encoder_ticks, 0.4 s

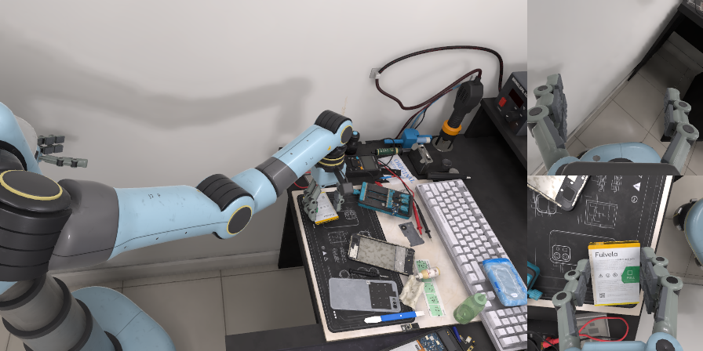R joints 50 11 45 -5 -102 -65, 571 -396 798, -19 -19 -96, -82 57 5, 59. L joints -49 -11 142 24 -39 -23, 289 172 853, 82 -21 -54, -11 -97 21, 104. Torso joints 438. Camera -21 -603 1656, 53 35 -77, 60 -80 5
2615,2171,2554,1988,890,1306,59,1493,1925,3663,2322,1599,1784,104,438

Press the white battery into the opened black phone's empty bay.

2611,2180,2576,1989,877,1271,50,1493,1924,3664,2323,1599,1782,104,438
